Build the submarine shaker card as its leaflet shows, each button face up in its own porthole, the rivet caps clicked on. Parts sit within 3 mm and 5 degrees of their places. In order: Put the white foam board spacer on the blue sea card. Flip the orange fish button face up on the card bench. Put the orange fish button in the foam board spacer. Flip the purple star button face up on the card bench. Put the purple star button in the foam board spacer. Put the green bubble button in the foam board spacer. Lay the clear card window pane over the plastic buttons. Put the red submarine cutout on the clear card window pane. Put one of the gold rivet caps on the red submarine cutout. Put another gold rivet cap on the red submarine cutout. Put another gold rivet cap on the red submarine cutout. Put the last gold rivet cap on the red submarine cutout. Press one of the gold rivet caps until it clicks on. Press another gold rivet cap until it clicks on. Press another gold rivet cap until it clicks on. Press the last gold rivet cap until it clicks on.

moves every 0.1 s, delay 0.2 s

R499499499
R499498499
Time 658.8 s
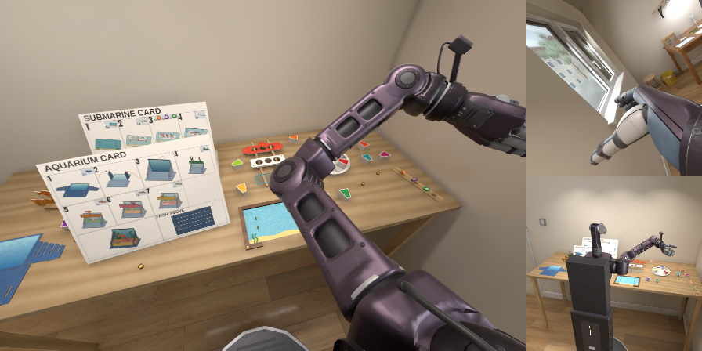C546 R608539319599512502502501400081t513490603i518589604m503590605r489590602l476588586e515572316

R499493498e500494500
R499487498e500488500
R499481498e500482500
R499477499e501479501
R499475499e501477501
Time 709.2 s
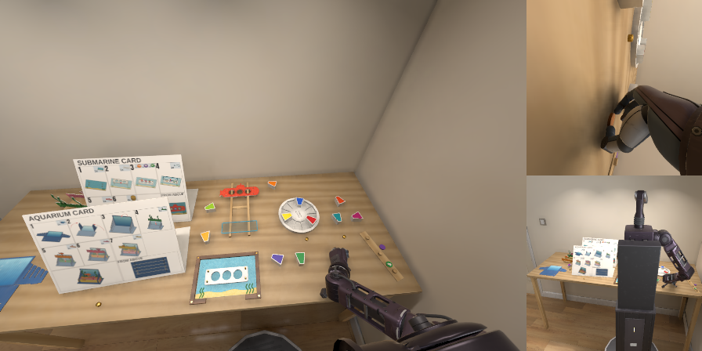C545 R577691322572567517477500597013t514521590i514557592m506537562r492534555l482533550e583616252

Ri501495500
Ri501495500
Ri500495500
Ri500495500
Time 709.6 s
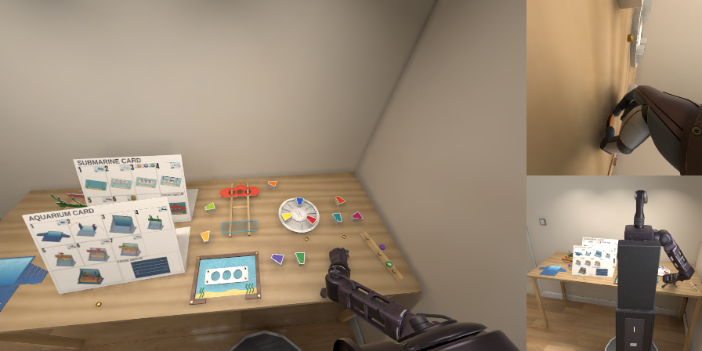C545 R577691322572567517477500597012t514519590i515552592m506537562r492534555l482533550e583616252

Rt500502500i500499499
Rt500505499i500498498m500500499r500500498l501500499
Rt500504499m500500497l501500498
Rt501503499i501496498r500500497
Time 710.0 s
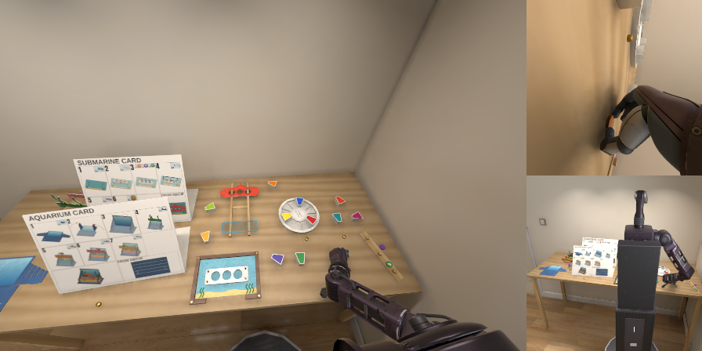C545 R577690322572567517477500597012t514519591i515549592m506537562r492534555l482533550e583616252

Ri501496499m500500497l500500498
Rm500500497r500500498l500500498
Rr500500498
hold
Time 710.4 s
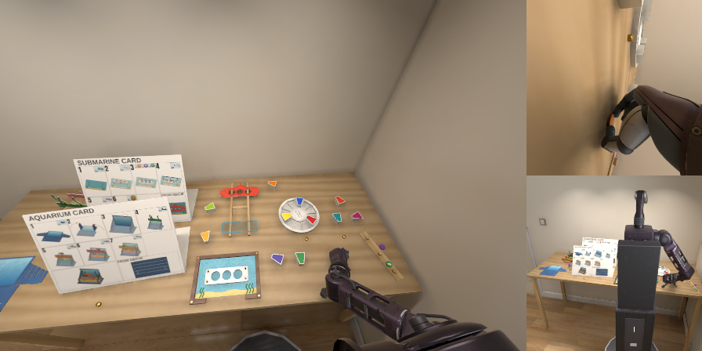C545 R577690322572567517477500597009t514521591i515550592m506537558r492534552l482533547e583616252

hold
R499500500
R499499500t500502499m500500499r500501499l500501499
R500498500
R500497500
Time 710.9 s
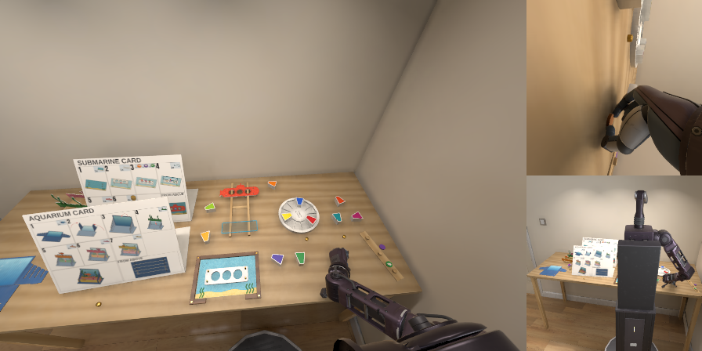C545 R577690322572567517477500597009t514521591i515550592m506537557r492534551l482533546e583616252

R499496500t500500499
R499495500t500502499i500497499m500500501
R499495500i500498500r500500501l500500501
R499496500t500504501i500497501m500500507r500499506l500499505
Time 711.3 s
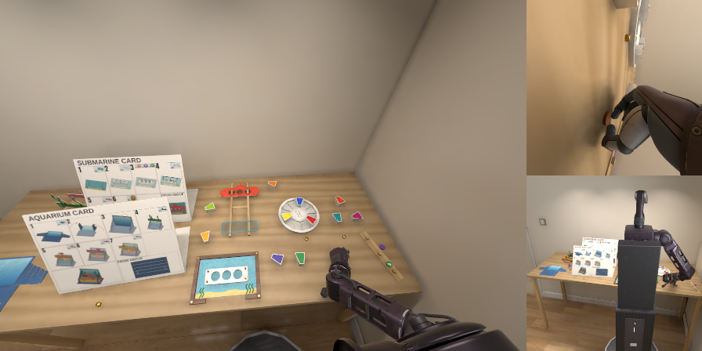C545 R577689322572567517477500597006t514522590i516546591m506537556r492535550l482534545e584615252

Rt500504501i500497501
Rt500504500
Rt500505500
R499497500500500501500t500496500i498513500
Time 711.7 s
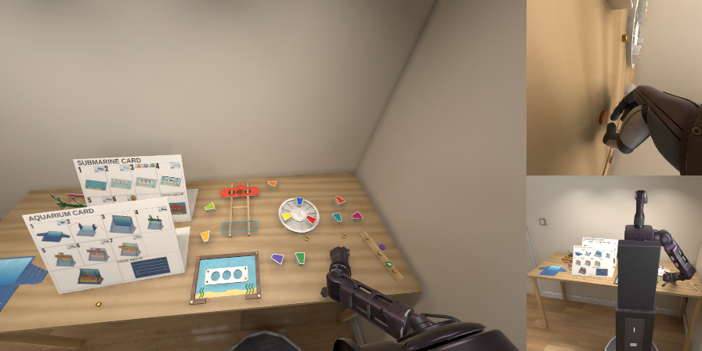C545 R577688322572567517477500597001t514527591i516543592m506537562r492534555l482533550e584614252

R499490499500501503500t500490500i498518500
R500485498499502507500
R500485497498503512500
R500489497498504515500
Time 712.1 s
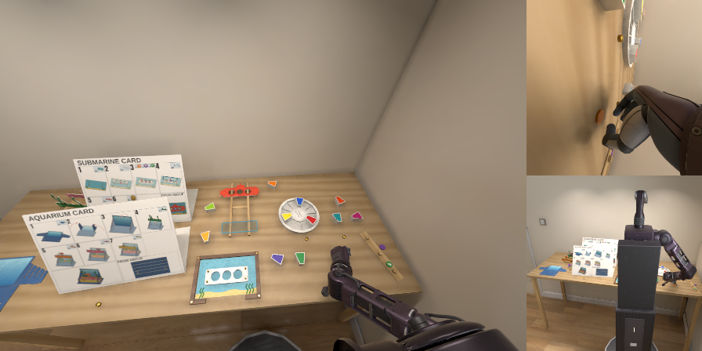C546 R577685322570569517478499597012t514522590i514556592m506537563r492534556l482533550e586613251

R500494498498505517500
R500497498498504517500
R499499498498504517500
R500500498498505517500
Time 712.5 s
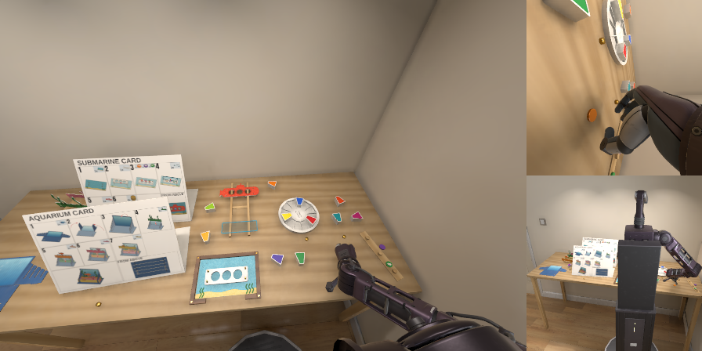C545 R577682321554584511484498599017t514519590i514561592m506537563r492534556l482533550e592607250

R500500499498505517500
R500500498498504518500
R500500498498504518500
R500501498498505517500
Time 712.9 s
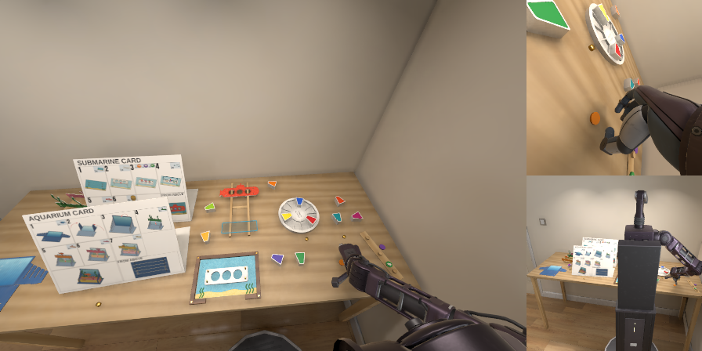C545 R576682320532594505491497600018t514519590i514561592m506537563r492534556l482533550e596603250

R500503498498504516500
R500505497498504514500
R501506497498503511500
R500506497499502507500
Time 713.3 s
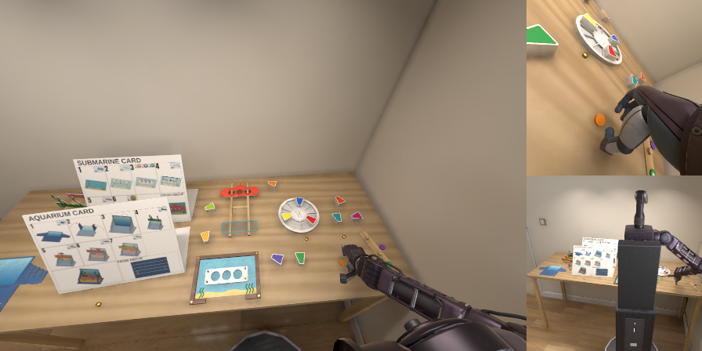C545 R576684319509600502497499600018t514519590i514561592m506537563r492534556l482533550e600599249

hold
hold
hold
hold
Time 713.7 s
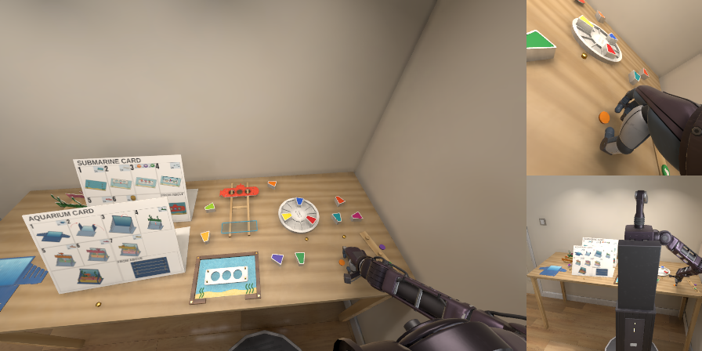C545 R576685318500600500500500600018t514519590i514561592m506537563r492534556l482533550e600598249

hold
R497507506
R496514511
R497516510
R498514505
R499508501
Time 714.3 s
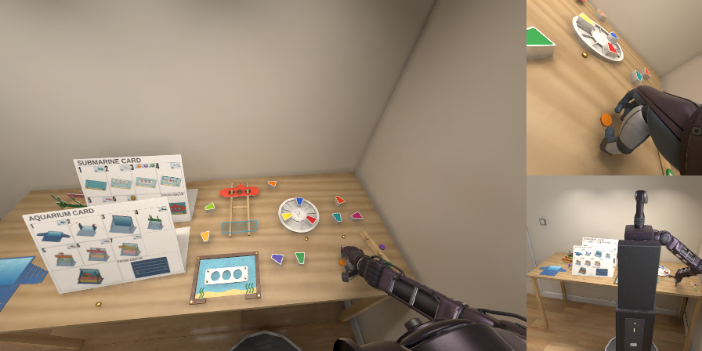C545 R575688320500600500500500600018t514519590i514561592m506537563r492534556l482533550e598601251

R499503499500500500500
hold
hold
hold
